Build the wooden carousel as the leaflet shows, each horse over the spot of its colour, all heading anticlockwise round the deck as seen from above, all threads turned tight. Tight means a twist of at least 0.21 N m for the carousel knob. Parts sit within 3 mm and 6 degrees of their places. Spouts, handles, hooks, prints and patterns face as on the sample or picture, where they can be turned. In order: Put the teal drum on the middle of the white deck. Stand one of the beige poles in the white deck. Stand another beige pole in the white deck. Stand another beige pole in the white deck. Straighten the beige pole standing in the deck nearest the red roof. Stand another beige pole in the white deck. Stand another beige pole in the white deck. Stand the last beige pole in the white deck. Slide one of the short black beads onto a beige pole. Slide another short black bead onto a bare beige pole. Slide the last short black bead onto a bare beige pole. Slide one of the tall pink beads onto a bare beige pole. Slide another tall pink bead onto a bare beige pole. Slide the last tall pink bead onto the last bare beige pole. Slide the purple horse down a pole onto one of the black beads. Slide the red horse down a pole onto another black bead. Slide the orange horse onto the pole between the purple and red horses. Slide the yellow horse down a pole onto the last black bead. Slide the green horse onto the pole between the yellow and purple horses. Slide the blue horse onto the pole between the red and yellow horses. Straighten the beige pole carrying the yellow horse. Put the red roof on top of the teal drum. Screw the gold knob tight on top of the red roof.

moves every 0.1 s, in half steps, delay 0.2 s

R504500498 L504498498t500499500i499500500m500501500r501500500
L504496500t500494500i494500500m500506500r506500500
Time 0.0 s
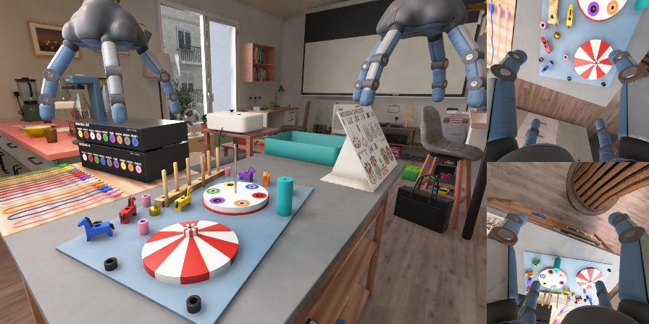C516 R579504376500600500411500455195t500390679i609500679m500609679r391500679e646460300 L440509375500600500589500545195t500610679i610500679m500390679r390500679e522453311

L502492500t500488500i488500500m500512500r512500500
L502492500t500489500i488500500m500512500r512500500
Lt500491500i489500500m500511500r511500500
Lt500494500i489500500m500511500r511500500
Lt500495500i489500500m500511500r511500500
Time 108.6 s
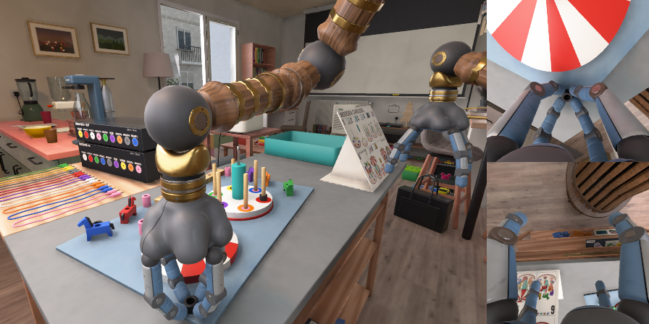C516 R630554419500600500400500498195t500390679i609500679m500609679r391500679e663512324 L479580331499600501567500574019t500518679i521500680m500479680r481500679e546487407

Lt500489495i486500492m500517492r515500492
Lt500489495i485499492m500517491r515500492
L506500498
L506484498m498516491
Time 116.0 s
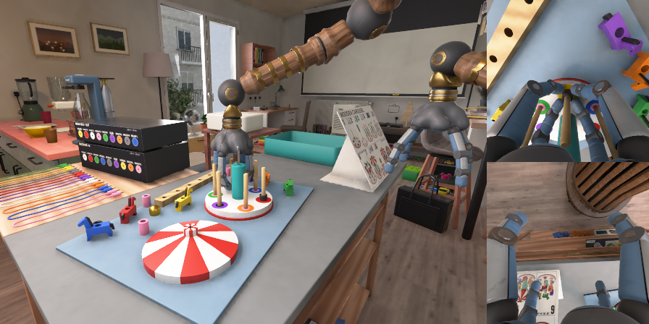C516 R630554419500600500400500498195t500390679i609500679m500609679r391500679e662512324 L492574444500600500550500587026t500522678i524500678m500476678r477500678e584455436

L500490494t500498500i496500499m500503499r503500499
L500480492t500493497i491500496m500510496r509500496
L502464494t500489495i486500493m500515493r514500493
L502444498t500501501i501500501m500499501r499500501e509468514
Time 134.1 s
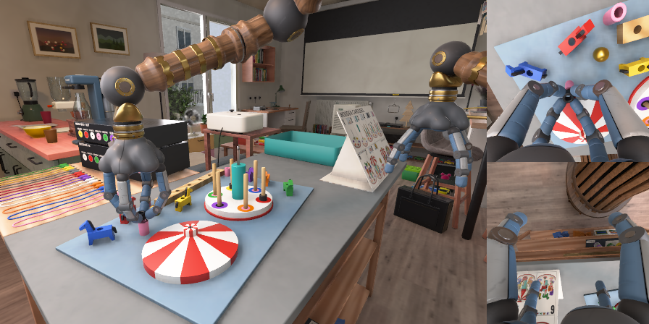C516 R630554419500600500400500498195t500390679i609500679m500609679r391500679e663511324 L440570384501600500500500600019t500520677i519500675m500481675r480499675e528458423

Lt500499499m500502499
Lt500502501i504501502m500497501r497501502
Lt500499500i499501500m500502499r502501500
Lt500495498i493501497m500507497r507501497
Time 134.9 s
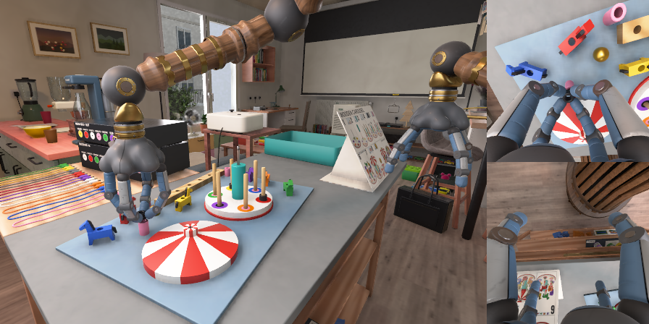C516 R630554419500600500400500498195t500390679i609500679m500609679r391500679e663511324 L440570384500600500499500600018t500520676i519500675m500482675r480500675e528458423

L539458523
L559456536
L572458543e568470544
L576462545e570466541
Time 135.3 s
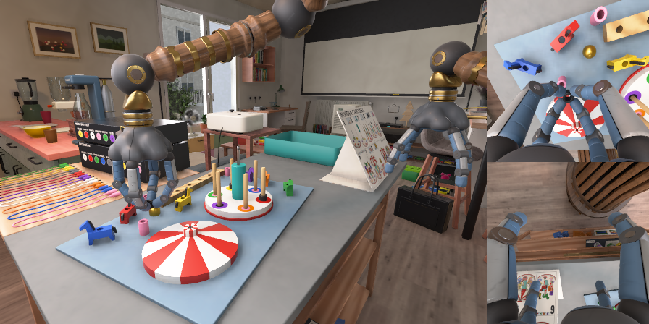C516 R630554419500600500400500498195t500390679i609500679m500609679r391500679e663511324 L446563388500600500500500600018t500520676i519500675m500482675r481500676e533455427

L576464545
L576462545
L576462545
L576464545
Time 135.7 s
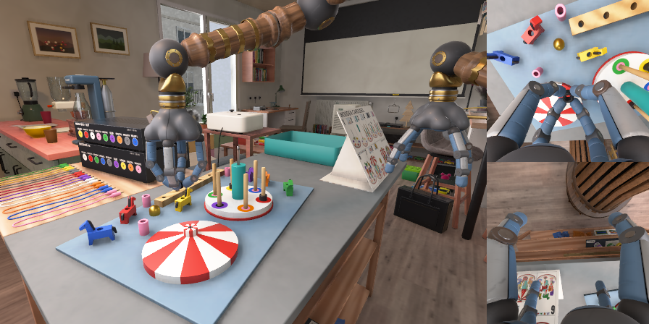C516 R630554419500600500400500498195t500390679i609500679m500609679r391500679e663512324 L462555398499600500500500600018t500520676i519500675m500482675r481500676e550449437

L574468545e573462521
L566476540
L545492526
L527506515
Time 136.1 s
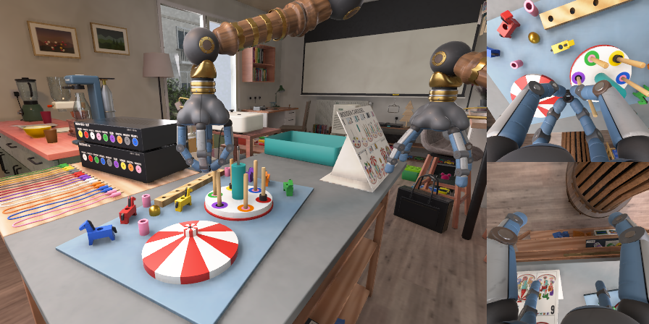C516 R630554419500600500400500498195t500390679i609500679m500609679r391500679e663512324 L478547409499600500499500600018t500520676i519500675m500482675r481500676e568441442

L512506506
hold
hold
hold
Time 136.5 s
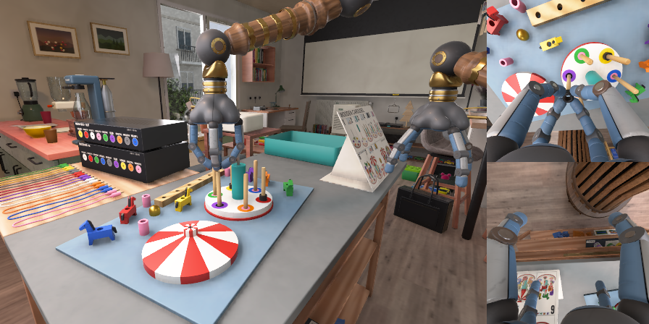C516 R630554419500600500400500498195t500390679i609500679m500609679r391500679e663512324 L483548412500600499499501600018t500519676i519500675m500482675r481500676e575440443

L504502498
L502506498
L502508498
L502508498
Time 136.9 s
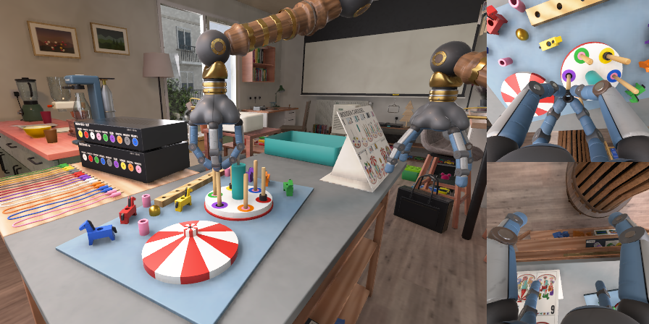C516 R630554419500600500400500498195t500390679i609500679m500609679r391500679e663512324 L483549412500600500499500600018t500519676i519500675m500482675r481500676e575440443

L502508498
L502508498
hold
hold
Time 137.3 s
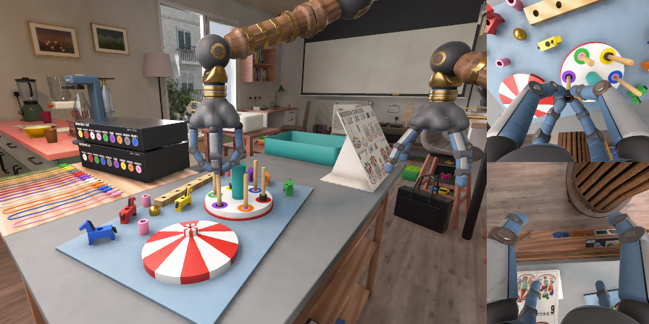C516 R630554419500600500400500498195t500390679i609500679m500609679r391500679e663512324 L483551412500600500500500600018t500519676i519500675m500482675r481500676e575441442

hold
L502508498
L502520500
L502536500
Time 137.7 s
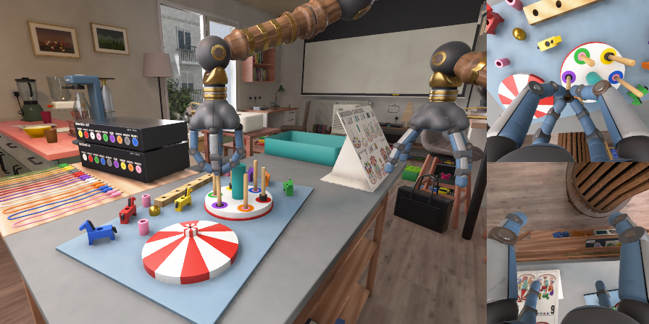C516 R630554419500600500400500498195t500390679i609500679m500609679r391500679e663512324 L483552412500600500500500600018t500519676i519500675m500482675r481500676e575441442

L502548500
L502558498t500495497i493501497e488528488
L502560498
L502556498
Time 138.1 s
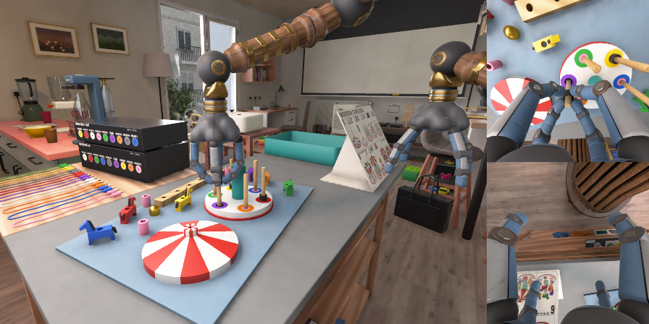C516 R630554419500600500400500498195t500390679i609500679m500609679r391500679e663512324 L483561412500600499500501600018t500519676i519500675m500482675r481500676e574446441

L502548498
L502532498
L502520498
L502508498
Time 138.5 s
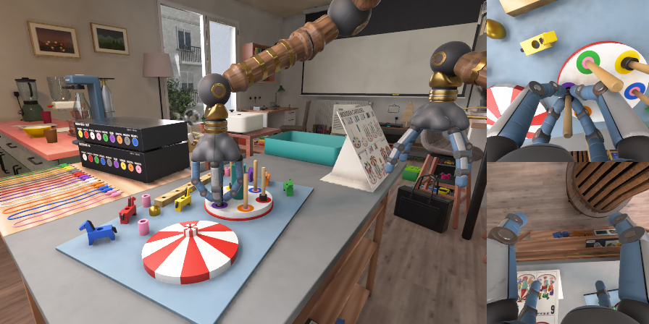C516 R630554419500600500400500498195t500390679i609500679m500609679r391500679e663512324 L483573412500600499500501600018t500519676i518500676m500482675r481500676e571453438

hold
hold
Lt500496498i495501497m500506497r505500497
Lt500499499i498500499m500502499r502500499
Lt500501500i501500500m500499500r499500500
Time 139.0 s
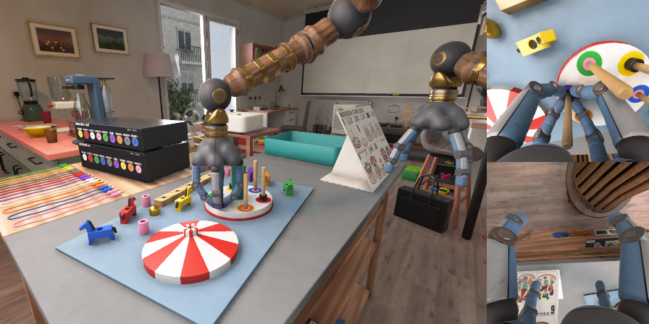C516 R630554419500600500400500498195t500390679i609500679m500609679r391500679e663512324 L483575412500600500499500600018t500519676i518500676m500482675r480500676e571454437

Lt500501500i501500500r499500500
Lt500502500i502500500m500498500r498500500
Lt500503500i503500500m500497500r498500500
Lt500506501i506500501m500494501r494500501
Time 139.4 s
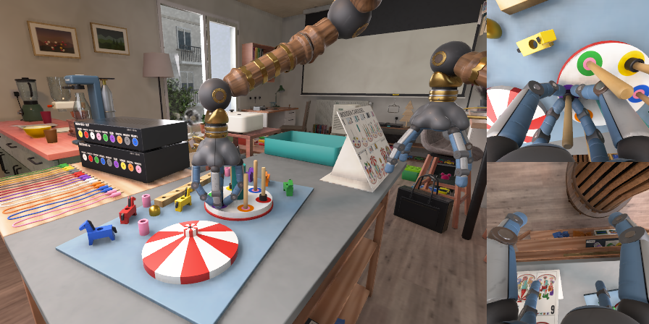C516 R630554419500600500400500498195t500390679i609500679m500609679r391500679e663512324 L483575412500600500499500600021t500521676i520500676m500481676r479500676e571454437

Lt500509502i508500502m500492502r492500502
Lt500510502i508500502m500492502
Lt500510503i506500502m500494502r495500502
Lt500509503i505500502
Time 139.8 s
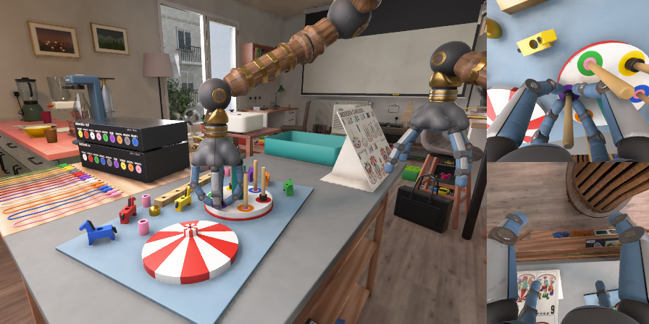C516 R630554419500600500400500498195t500390679i609500679m500609679r391500679e663512324 L483575412500600500499500600032t500526677i526500677m500474677r473500677e571454437

Lm500498501
Lt500501500i498500499m500503499r502500499
Lt500495498i492500496m500508496r508500496
Lt500490496i486500494m500514494r513500494
L502498498m500511495
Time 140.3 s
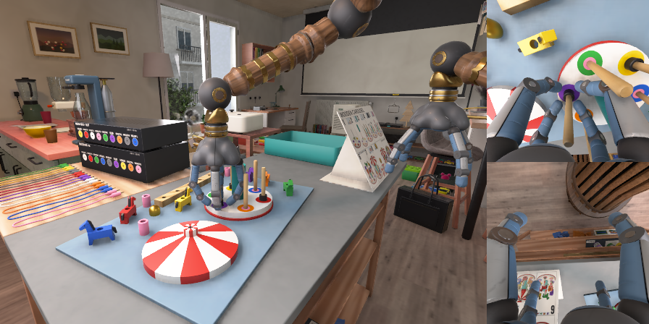C516 R630554419500600500400500498195t500390679i609500679m500609679r391500679e663512324 L483574412500600500500500600041t500532678i529500678m500471678r471500678e571454437

L502482498i493500497
L502460498t500507504i513500506m500487506r488500506
L502436498i516500507m500484507r485500507
L502416498i516500506m500485506r485500506e509454520
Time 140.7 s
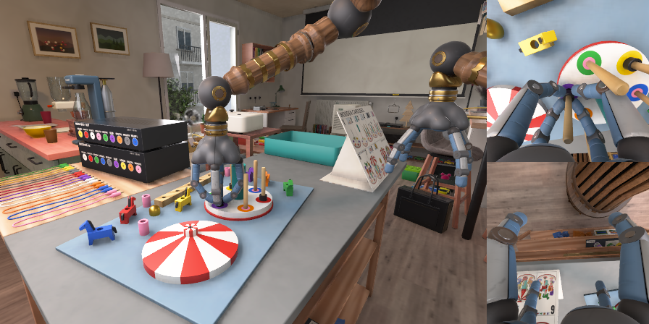C516 R630554419500600500400500498195t500390679i609500679m500609679r391500679e663512324 L483574412500600500500500600022t500523674i518500673m500482673r480500674e571454437

L500408498i505500501m500495501r495500501e507446522
L498412496r501500499e501450518
L475434481i498500499m500502499r503500499
L451462466
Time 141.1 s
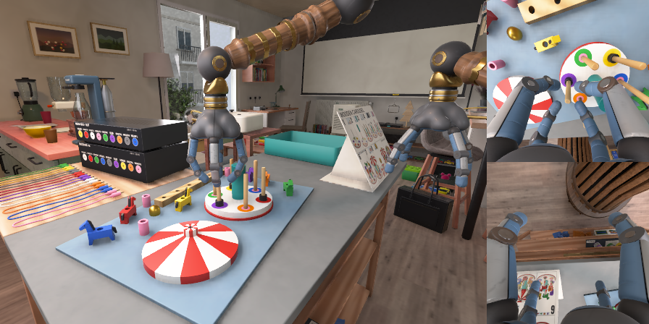C516 R630554419500600500400500498195t500390679i609500679m500609679r391500679e663512324 L483557412500600500500500600044t500531679i534500680m500467680r465500680e574444441

L430500453i499500500
L422528449
L422540447e409536473
L424540447
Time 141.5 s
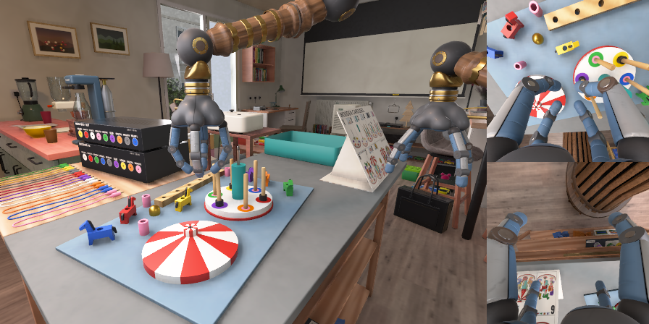C516 R630554419500600500400500498195t500390679i609500679m500609679r391500679e663511324 L471550405500600499500501600043t500531679i532500679m500469679r468500679e564443441

L424538449502500502500
L426538449
L428540449
L434540454e428528455
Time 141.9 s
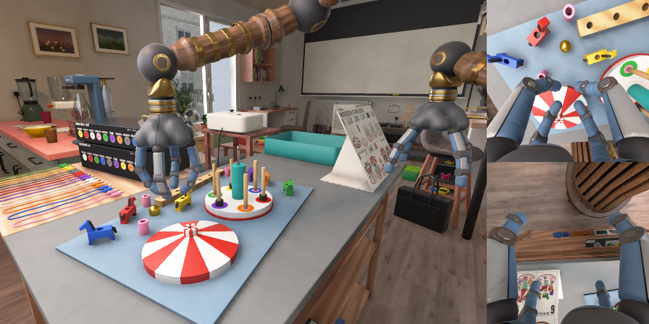C516 R630554419500600500400500498195t500390679i609500679m500609679r391500679e663512324 L454559394501600500500500600043t500531679i532500679m500469679r468500679e544451434

L455538468e449520464
L475530483
L492516494
hold
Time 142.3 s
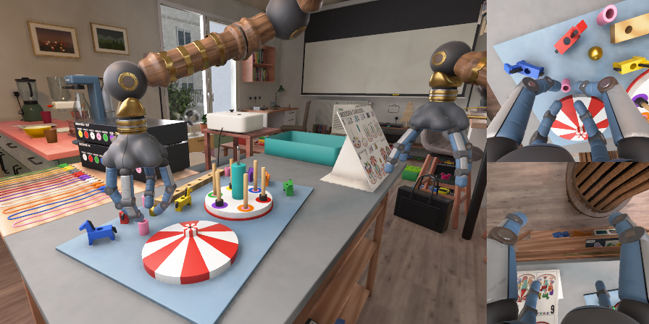C516 R630554419500600500400500498195t500390679i609500679m500609679r391500679e663511324 L441568385501600500499500600043t500531679i532500679m500469679r468500679e529457425

hold
hold
L502514498
L502528498
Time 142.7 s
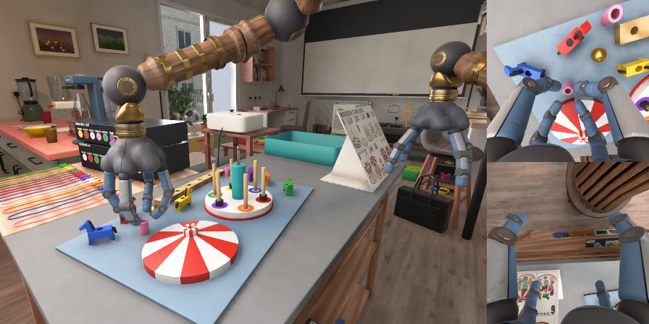C516 R630554419500600500400500498195t500390679i609500679m500609679r391500679e663511324 L440570385500600500500500600043t500531679i532500679m500469679r468500679e528458423

L502530496
L502524498
L504512498
L504502500
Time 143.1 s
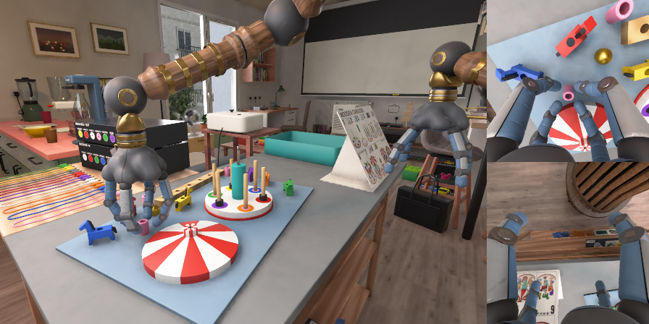C516 R630554419500600500400500498195t500390679i609500679m500609679r391500679e663511324 L440575385500600500499500600043t500531679i532500679m500469679r468500679e528461421

hold
L502498498
Lt500497500i497500500m500502500r503500500
Lt500495500i495500500m500505500r505500500
Lt500495500i495500500r506500500
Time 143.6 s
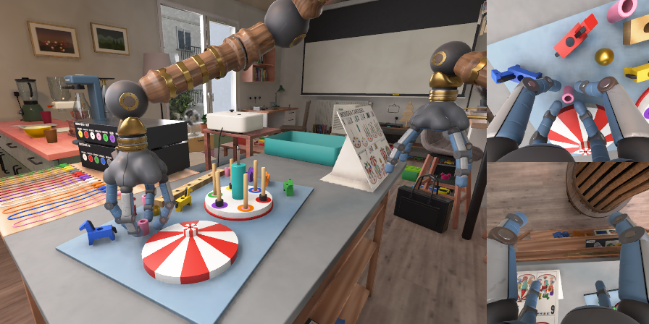C516 R630554419500600500400500498195t500390679i609500679m500609679r391500679e663511324 L440577385500600500499500600043t500531679i532500679m500469679r468500679e528462421

Lt500495500i494500500m500505500r506500500
Lt500495500i494500500m500505500r506500500
Lt500495500i494500500m500505500r506500500
Lt500495500i494500500m500505500r506500500
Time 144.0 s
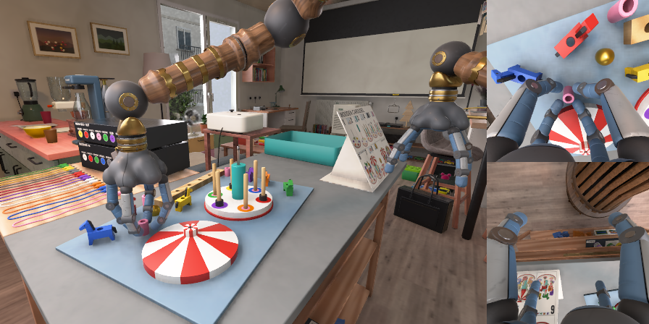C516 R630554419500600500400500498195t500390679i609500679m500609679r391500679e663511324 L440577385500600500499500600033t500526679i527500679m500473679r474500679e528462421

Lt500495500i494500500m500505500r506500500
Lt500495500i494500500m500505500r506500500
Lt500497500i496500499m500505500r502500499
Lt500497498i495500497m500503498r505500497
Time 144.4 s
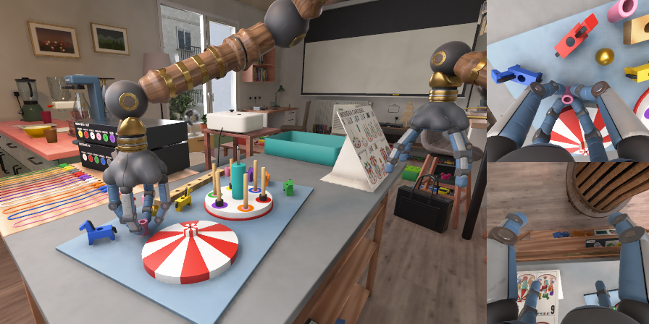C516 R630554419500600500400500498195t500390679i609500679m500609679r391500679e663511324 L440577385500600500499500600022t500520679i520500680m500479679r480500680e528462421

Lt500494496i490500494m500509495r511500494
Lt500490494i485500491m500514491r517500491
Lt500489494i484500491m500515491r517500490
L502494498r517500491
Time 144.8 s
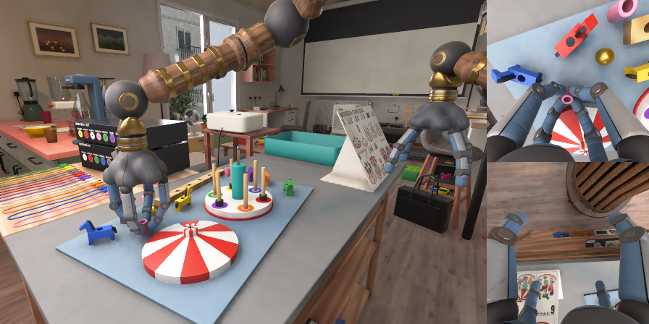C516 R630554419500600500400500498195t500390679i609500679m500609679r391500679e663511324 L440577385500600500500500600019t500518679i519500679m500480679r481500680e528462421

L502478498m501513493
L502456500r516501491
L508430504i484499492e507464528
L516410509e515452537
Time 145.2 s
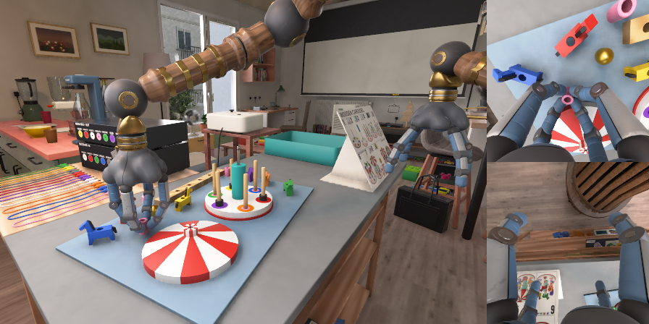C516 R630554419500600500400500498195t500390679i609500679m500609679r391500679e663511324 L440575385500600500500500600017t500518679i518501679m500481678r482500679e528461421

L531406521e534454541
L547414534e550454544
L564430546e566456546
L574444555e580462543
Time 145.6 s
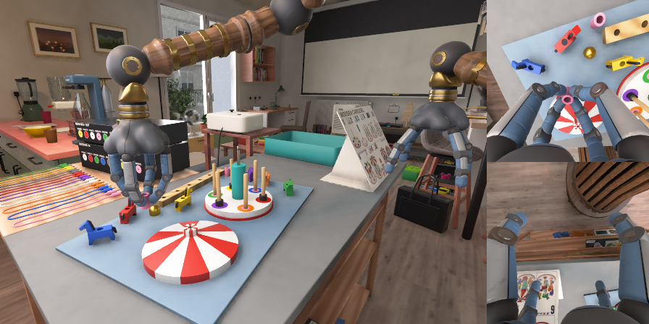C516 R630554419500600500400500498195t500390679i609500679m500609679r391500679e663512324 L443560387499600501499499600017t500518679i518501679m500481678r482500679e533452429

L580452561e588464539
L584456561e589460535
L584456561
L582458561
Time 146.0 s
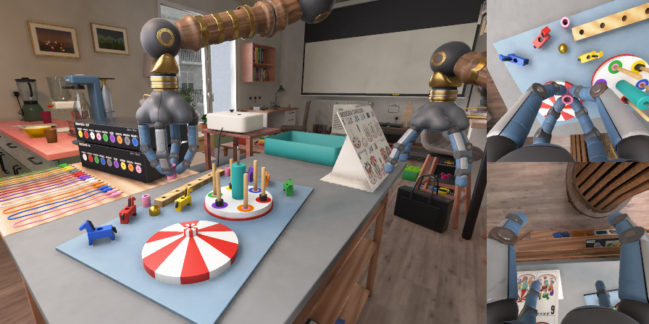C516 R630554419500600500400500498195t500390679i609500679m500609679r391500679e663512324 L459545399499600501499499600017t500518679i518501679m500481678r482500679e550443439

L582458561
L584458561
L582458561e590454509
L582458561e590450505
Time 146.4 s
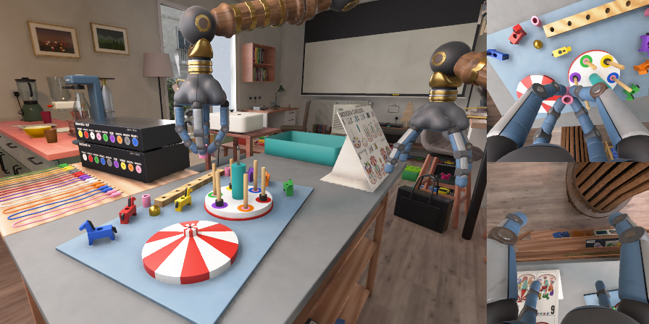C516 R630554419500600500400500498195t500390679i609500679m500609679r391500679e663512324 L477535413499600500499500600017t500518679i518501679m500481678r482500679e572435444

L582458561e588454499
L582466559e588460493
L580494557i484498491m500513493r516502491
L572528551
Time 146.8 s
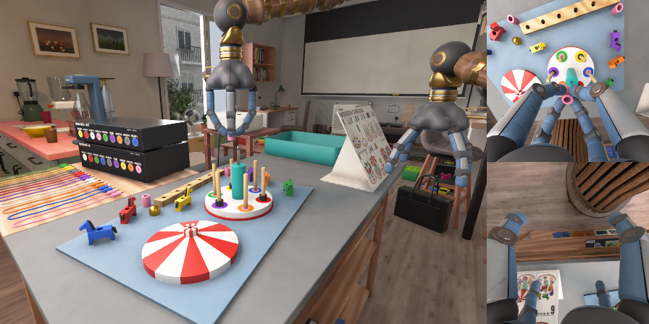C516 R630554419500600500400500498195t500390679i609500679m500609679r391500679e663512324 L495527427499600500499500600017t500518679i518501679m500481678r482500679e593425445

L547564534
L521586515
L506578502e490542494
L500554498
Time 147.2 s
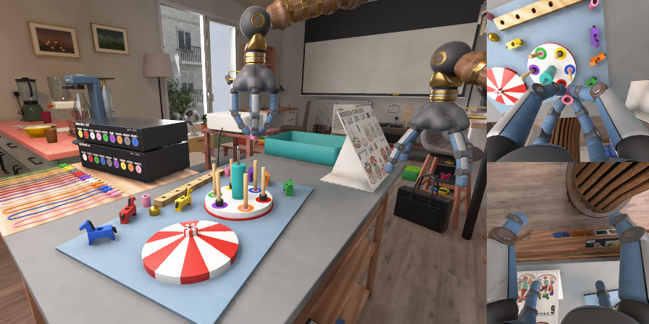C516 R630554419500600500400500498195t500390679i609500679m500609679r391500679e663512324 L508529438500600500500500600017t500518679i518500679m499481678r482500679e606425442

L502526498
hold
hold
hold
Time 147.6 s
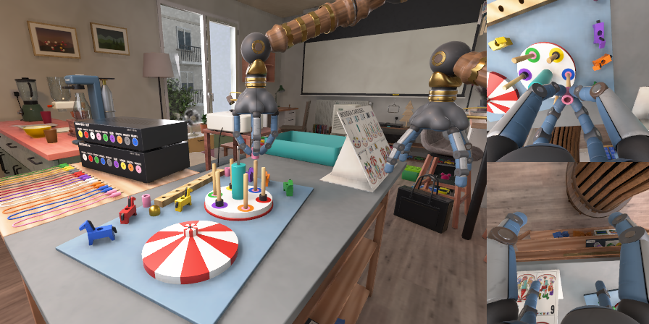C516 R630554419500600500400500498195t500390679i609500679m500609679r391500679e663512324 L510545439500600500499500600017t500518679i518500679m499481678r482500679e605432441

L502502500
L502506500
L502508500
L502508500
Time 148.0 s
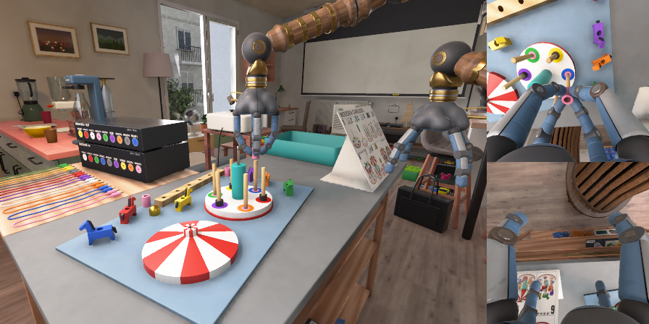C516 R630554419500600500400500498195t500390679i609500679m500609679r391500679e663512324 L510545439500600500499500600017t500518679i518500679m499481678r482500679e605432441

L502508498
L502506496
Li484500491m502513493
L502500498
